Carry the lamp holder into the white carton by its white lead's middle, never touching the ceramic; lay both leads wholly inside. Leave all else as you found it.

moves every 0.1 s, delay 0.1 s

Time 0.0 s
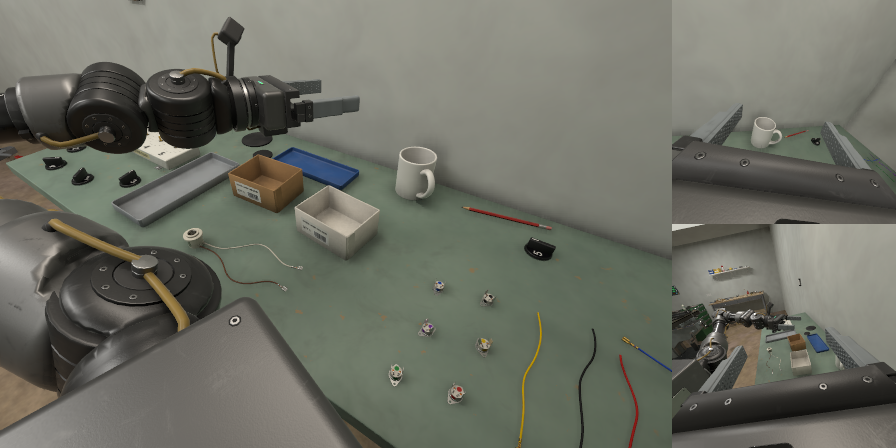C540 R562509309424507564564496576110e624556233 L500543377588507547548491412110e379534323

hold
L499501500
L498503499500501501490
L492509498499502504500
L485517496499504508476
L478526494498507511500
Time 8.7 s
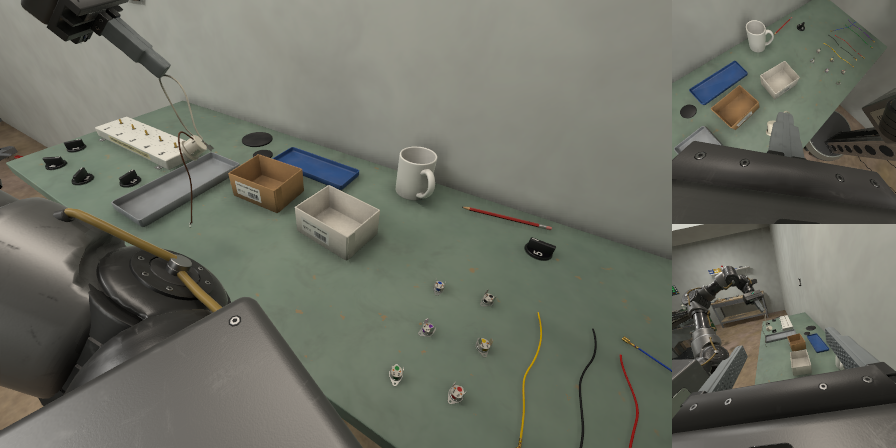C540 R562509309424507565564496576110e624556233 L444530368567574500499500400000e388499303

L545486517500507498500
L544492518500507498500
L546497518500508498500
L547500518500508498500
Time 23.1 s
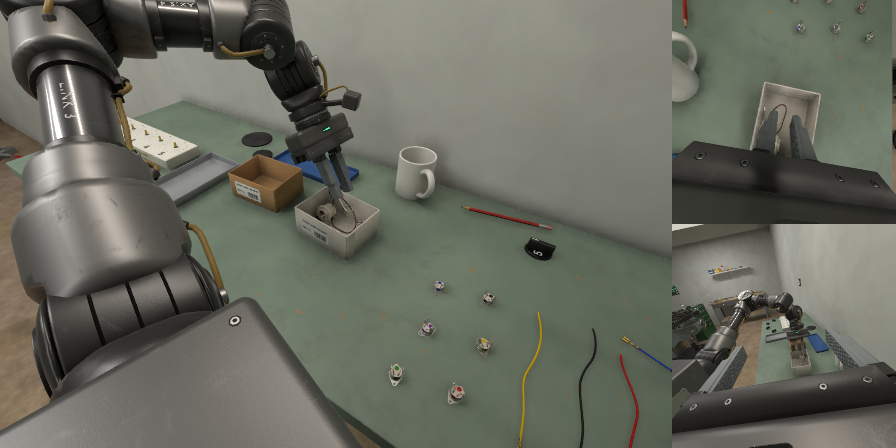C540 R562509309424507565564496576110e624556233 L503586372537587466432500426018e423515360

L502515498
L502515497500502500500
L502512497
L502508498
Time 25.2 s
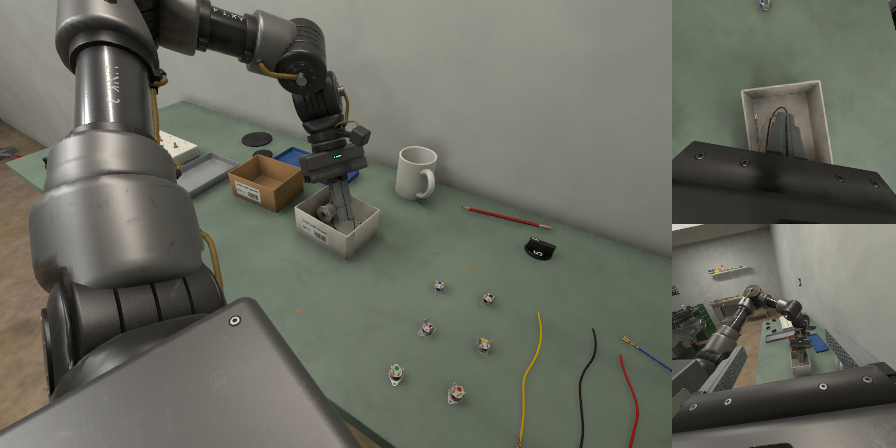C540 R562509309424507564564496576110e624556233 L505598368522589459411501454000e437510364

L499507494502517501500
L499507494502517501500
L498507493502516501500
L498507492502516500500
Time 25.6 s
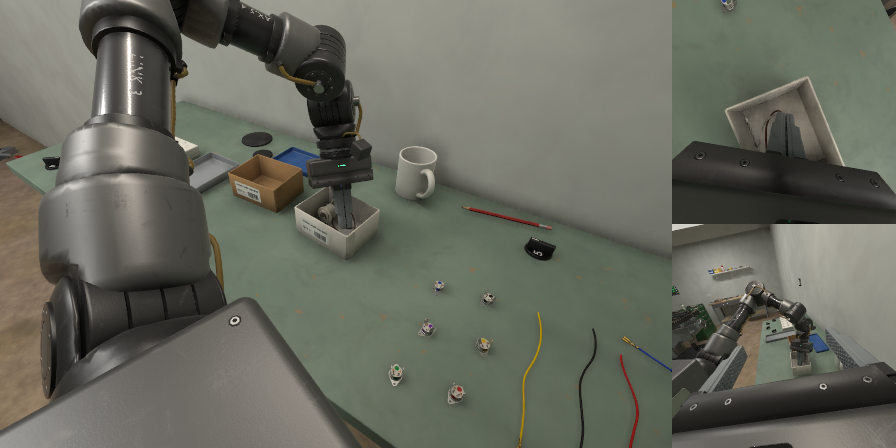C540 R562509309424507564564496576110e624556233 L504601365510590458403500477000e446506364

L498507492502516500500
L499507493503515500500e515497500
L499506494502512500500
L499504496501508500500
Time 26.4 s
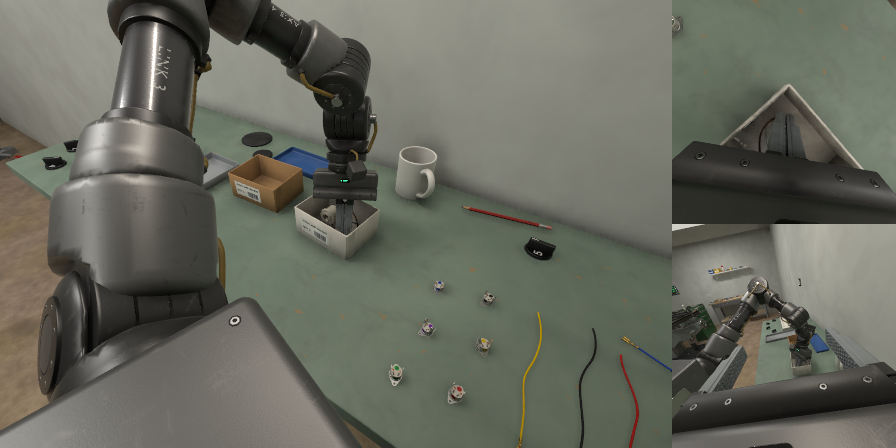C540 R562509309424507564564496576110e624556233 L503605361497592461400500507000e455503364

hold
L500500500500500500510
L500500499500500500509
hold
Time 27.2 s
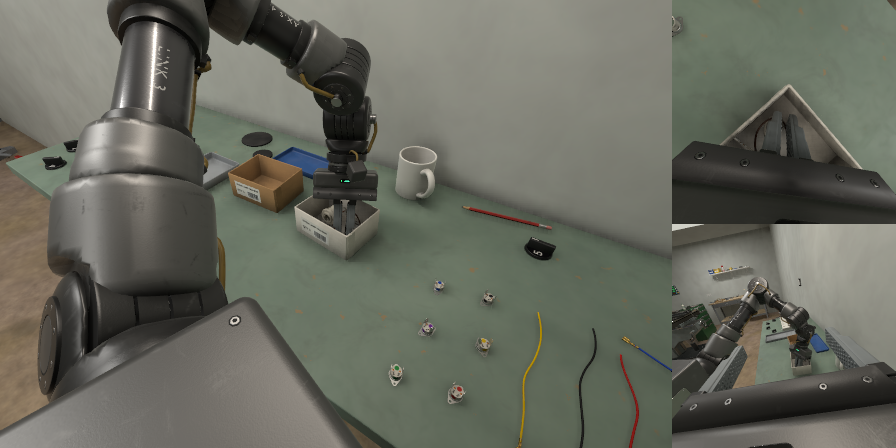C540 R562509309424507564564496576110e624556233 L503605361497592461400500507009e455503364

L500484503
L501475505500500500503
L501466507500499500500e504474482
L500461509499498500518e507468476
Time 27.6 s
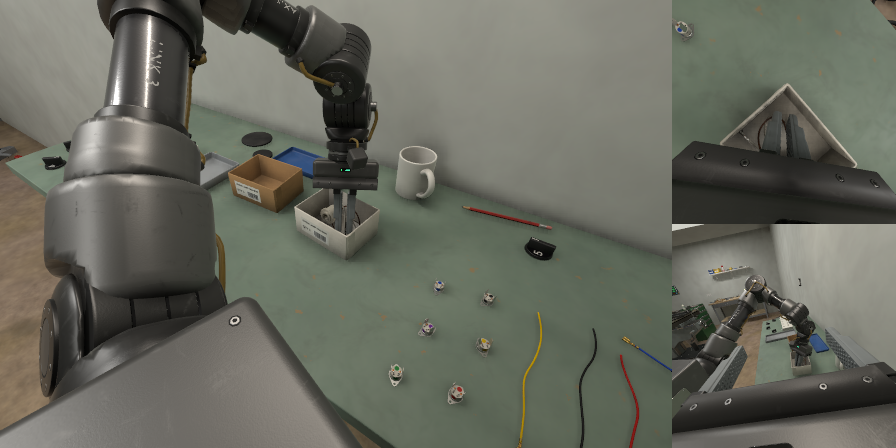C540 R562509309424507564564496576110e624556233 L503599363498592461400500507009e455500361

L500461511498495500500e502475480
L499466511496491500520e494488489
L498472511494487499500e489497496
L498476511493484499523
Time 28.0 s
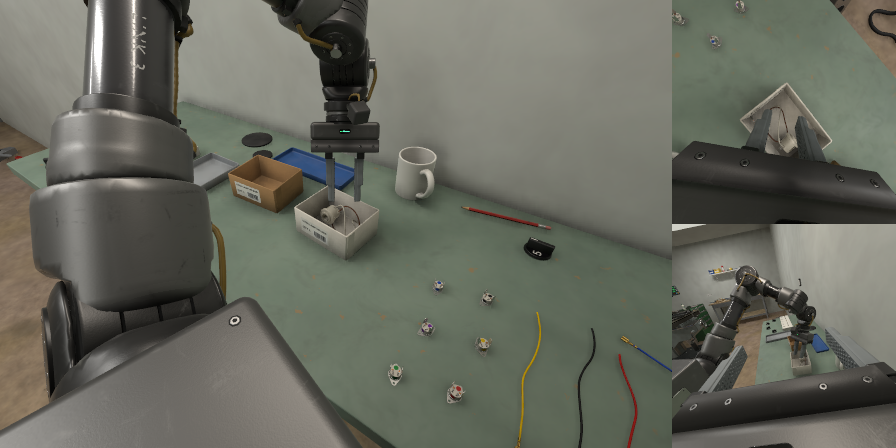C540 R562509309424507564564496576110e624557233 L503584367501591459400501500041e455490354

L498479510493484500500
L499479509493485500510
L499483507495488499500
L499489505497492499500
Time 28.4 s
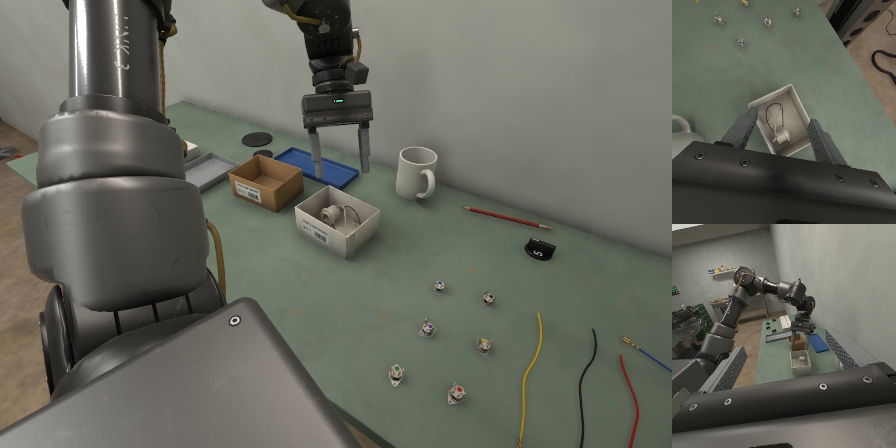C540 R562509309424507564564496576110e624556233 L503574371512586451403501477070e450491353

L499495502498496500500
hold
L501500500
hold
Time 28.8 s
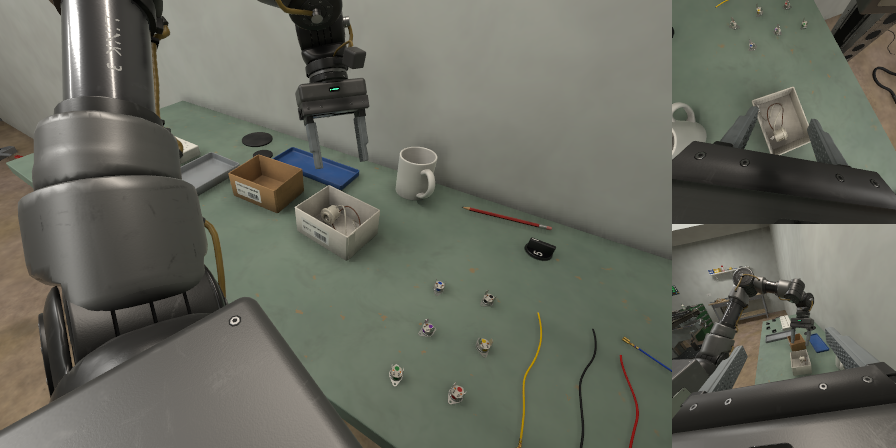C540 R562509309424507564564496576110e624556233 L502571373516585449405500470070e447492354

hold
hold
hold
hold
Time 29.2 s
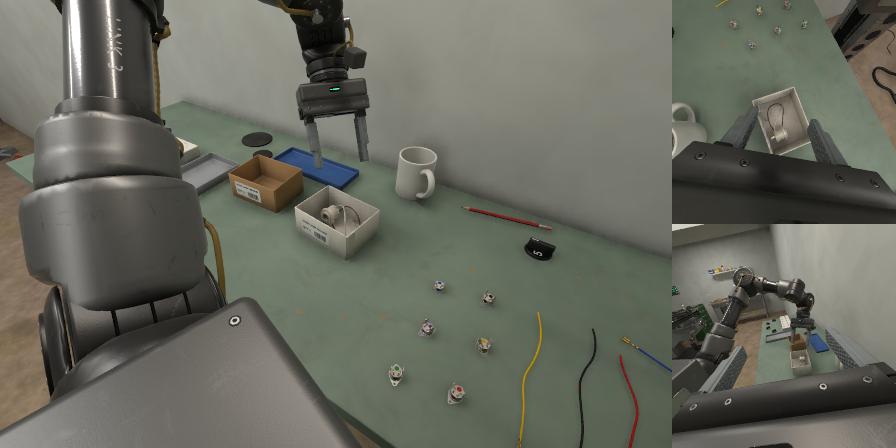C540 R562509309424507564564496576110e624556233 L502571373516585449405500470070e448492354

hold
hold
hold
hold
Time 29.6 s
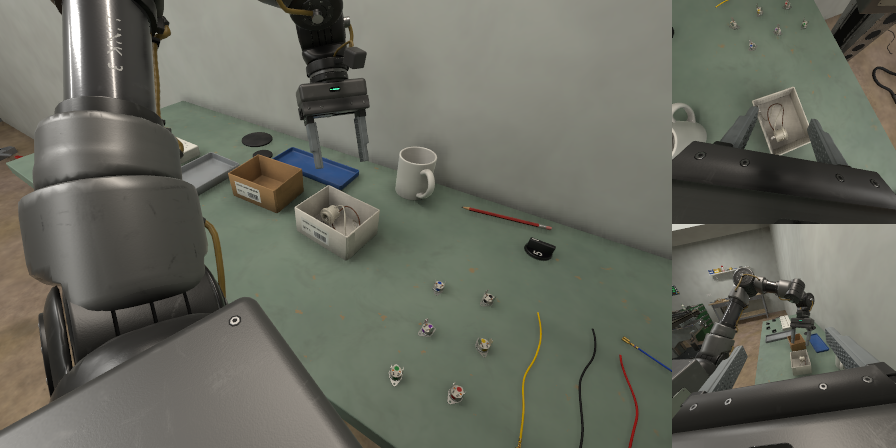C540 R562509309424507564564496576110e624556233 L502571373516585449405500470070e448492354

done
